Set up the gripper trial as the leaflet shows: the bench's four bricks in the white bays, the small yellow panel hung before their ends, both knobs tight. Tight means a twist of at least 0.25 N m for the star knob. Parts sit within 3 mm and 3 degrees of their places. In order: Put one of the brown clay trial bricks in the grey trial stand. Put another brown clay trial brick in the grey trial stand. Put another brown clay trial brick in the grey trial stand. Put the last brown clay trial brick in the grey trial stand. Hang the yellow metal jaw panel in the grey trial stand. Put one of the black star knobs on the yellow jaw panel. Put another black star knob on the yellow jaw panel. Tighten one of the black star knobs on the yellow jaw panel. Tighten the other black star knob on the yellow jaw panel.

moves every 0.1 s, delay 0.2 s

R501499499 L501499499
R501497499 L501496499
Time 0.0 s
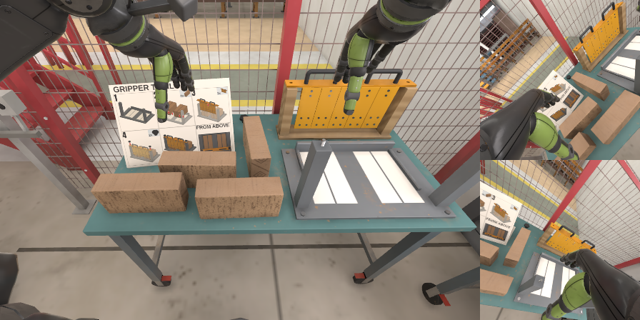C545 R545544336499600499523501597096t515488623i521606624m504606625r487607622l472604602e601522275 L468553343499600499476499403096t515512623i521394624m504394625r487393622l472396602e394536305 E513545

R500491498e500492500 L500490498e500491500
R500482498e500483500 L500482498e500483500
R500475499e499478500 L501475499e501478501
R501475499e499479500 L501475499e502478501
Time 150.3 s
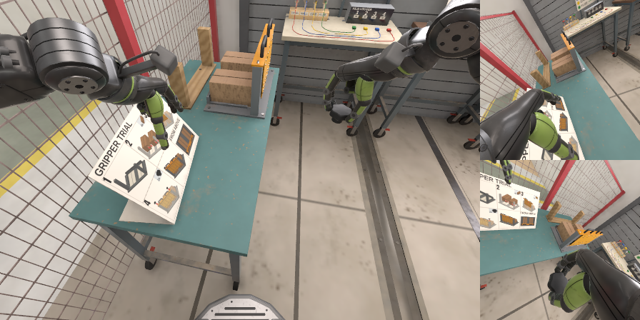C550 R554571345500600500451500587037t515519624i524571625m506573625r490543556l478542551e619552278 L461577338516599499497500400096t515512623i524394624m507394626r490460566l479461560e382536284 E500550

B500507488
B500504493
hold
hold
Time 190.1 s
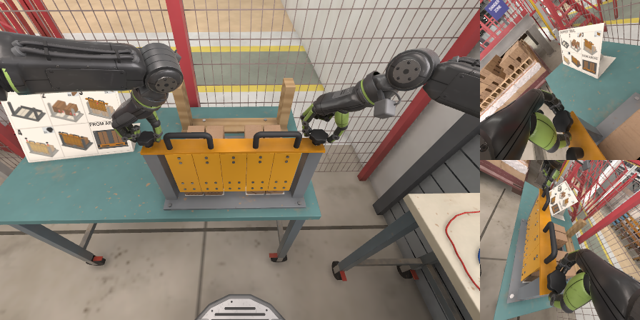C550 R550593350500600500417500555042t514519624i524576625m506575625r490540566l479539559e618545279 L438595348500600500598500481042t515481624i524424625m507424625r490460565l479461559e404526300 E500550

R499498499501539500500t502516497i499495499m499494498r500500497l501500497 L500499499501539500500t501483497i499506499m500506498r500500497l500500497e473501479
R499498500501539501500t502520496i499490498m499490497l501501497 L499499499500539501500t501481496i499509499m500508498
R499498500501542501500t502518496r500500497l501501497 L499498500500542501500i499509498m500508498r500500497l501500497
R499498500500548500500t502519496i499489498m500490498r500500497l501501498 L499499500500547500500t501481495i499511498m500510497r500500497e467512468
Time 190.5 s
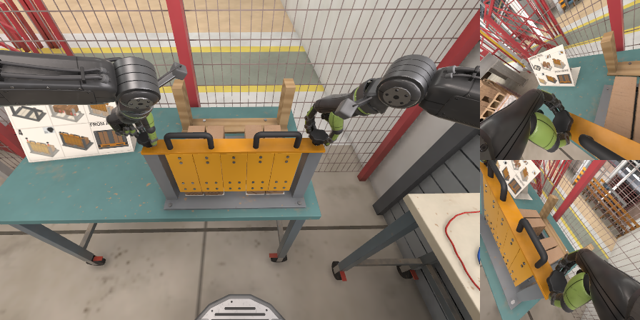C550 R550594350501600500458500591040t514521624i524576626m506575625r490540565l479539558e618541278 L439596348500600500574500432040t516479624i523424625m506425625r490460565l479460558e394526292 E500550

R498497500500550500500r500500497l500500498 L499498500501549500500t501480495r500500497l501499498
R499497500501547500500r500500497l500500498 L499498500501546500500r500500497l500500498
R499498500501543500500t503519496m500490497r500500497l500500498e469492528 L499498500501542500500e483510478
R500498500501540500500 L500498499500539500500m500509498r500499497l500500498
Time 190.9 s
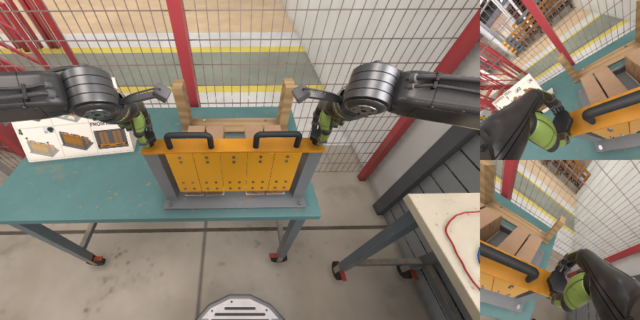C550 R550594350500600499525500597038t514521624i524574625m506574625r490540561l479540555e611538287 L439596348500600500514500401038t516479624i523426625m506426625r490460561l479460555e380530280 E500550

R500498500500538500500r500501497l500501498 L500498500500537500500
R500498499500536500500e470493519 L500498500501536500500
R500498499500536500500e468482515 L500498500501536500500t500480495r500499498l500499498e498516503
R500498499500537500500e466477512 L500498500500536500500e500523509
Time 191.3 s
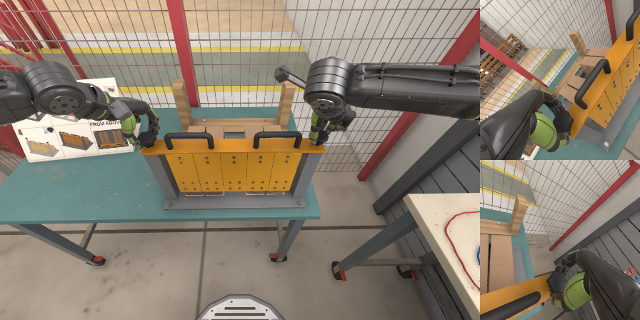C550 R550594350500600500576500565038t513521624i524574625m506574625r490540558l479540553e599537298 L439596348499600499456499410038t516479624i523426625m506426625r490459558l479460553e375534273 E500550

R500498499500538500500t504520495r500501499l500501499e466477510 L500499500500537500500e504526514
R500498499500529500500e474484507 L501498499500529500500t498480495r499498499
R500498499500513500500 L501498499500513499500
Rr499502499
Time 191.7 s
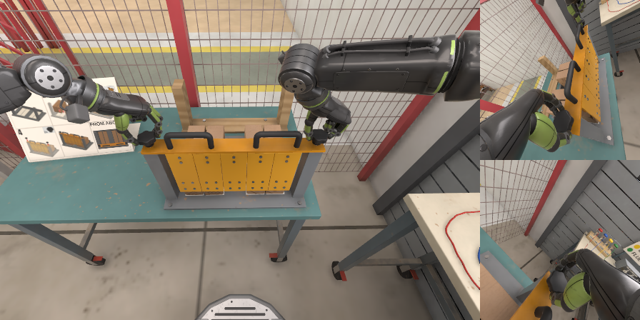C550 R550593350500600500599500515038t514521624i524574625m506574625r490541557l478541551e585528303 L439596348499600501415500447038t517479624i523426625m506427625r490458556l478459551e375543275 E500550

hold
L501498499499500500500
hold
hold
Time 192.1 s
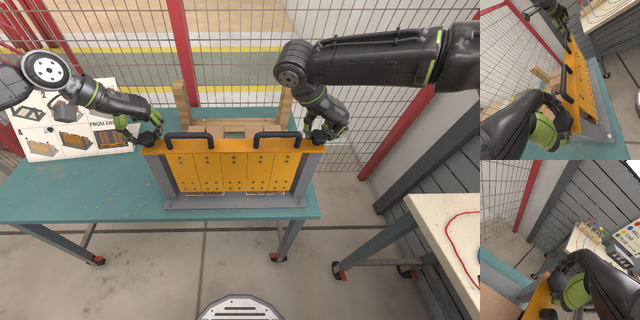C550 R550594350500600500600500503038t514521624i524574625m506574625r490543556l478542551e582527304 L439596348500600501410501457038t517479624i523425625m506426625r490457556l478459551e375544276 E500550

R500497499
Lt497480495
hold
hold
L500499499500500500500
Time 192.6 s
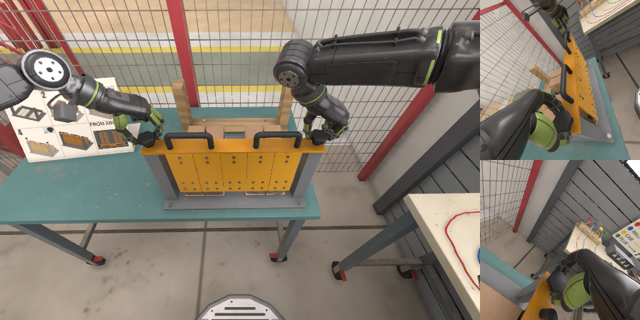C550 R550594350500600500600500504038t514521624i524574625m506574625r490543556l478542551e582527304 L439596348500600501409500458038t516479624i523426625m506426625r490457556l478459551e375544276 E500550

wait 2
R500497499
Rt503515497i498491499m500492498 Lt498484497i500508499m500507498
R501497499500498500500t501506499i499497499m500497499 L501499499499498500500t499494499i500503499m500503499
R501497499500496500500t500499500i500501500m500501500 L501499499499495500500t500501500i500499500m500499500
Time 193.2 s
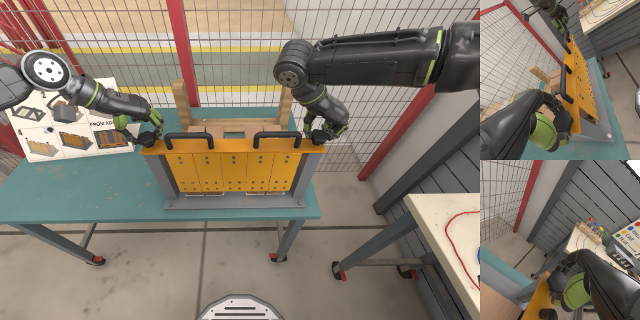C550 R550594350500600500600500504038t515521624i524574625m506574625r490543556l478542551e582527304 L438596348500600501409501458038t516479624i523425625m506426625r490457556l478459551e375544276 E500550

R500497499500490500500t500497500i501503500m500503500 L501499499499490500500t500503500i499497500m500497500
R500498499500484500500t500496500i500505500m500505500 L501499499499484499500t500504500i499495500m500495500
R501499498500475500500t500493500i500506500m500506500r500499502l500499501 L501499498499475499500t500507500i500493500m500494500r500501502l501502502
R501500498500467500500i500503500r500498506l501498505 L502499497499466500500t500505500i500497500m500496500r500502506l500502505
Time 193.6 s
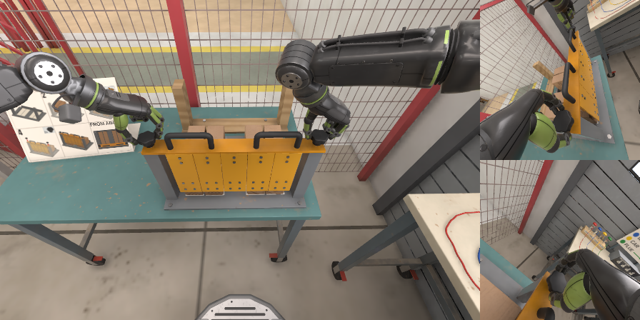C550 R550593350500600500599500515043t515519624i524577626m506577626r490543556l478542551e584526303 L439596348500600501415500448043t515482624i523423625m506424625r490457556l478459551e375544275 E500550

R501499498500463500500t500497500i500501500m501501500r500499504l500498504e524496485 L502498497500463500500r500501504l500501504
R502499498500461500500r501497504l501499506 L502499498500462500500i500501500r500503504l500500503
R501499498500461500500r501498504 L502499499500461499500r500502504
R501500499500460500500l501499504 L502499500500459499500l501500502
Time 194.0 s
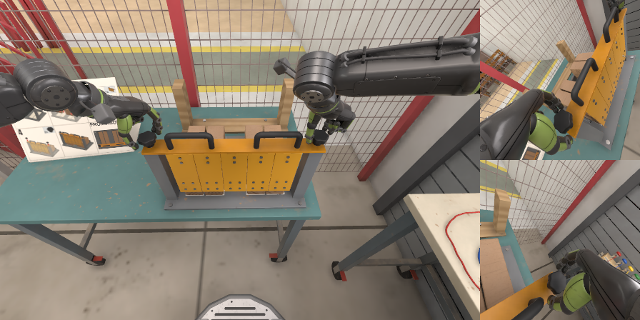C550 R550593350500600500580500561054t515513624i524581626m506582626r490541560l478540555e592525298 L439596348500600500450500414053t515487624i523419625m506419625r490459560l478460555e373542272 E500550

R501500499499456500500r500500502l500500502e533507474 L501499500500454500500
R502499499499452500500r499500502l500500501 L501499500500451500500r500500502l500500502
R502499498500453500500r499501501 L502498499500453500500r500499502l500500502e527489534
R502500498500455500500r500501501 L502499499500455500500
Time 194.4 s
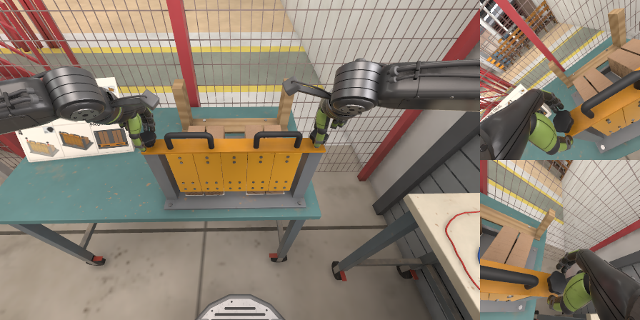C550 R550593350501600499527500596053t515513624i524581626m507581626r491539564l479539559e606527288 L439596348500600500513500401053t515487624i523419625m506419625r490461564l479460557e377539278 E500550

R501500499499458500500r500501501 L501499499499456500500
R500500499499462500500 L500500499499461500500l501500501e529495527
R500499499500464500500 L500500498499463500500
R500499499500464501500 L500500498499463499500e529489520
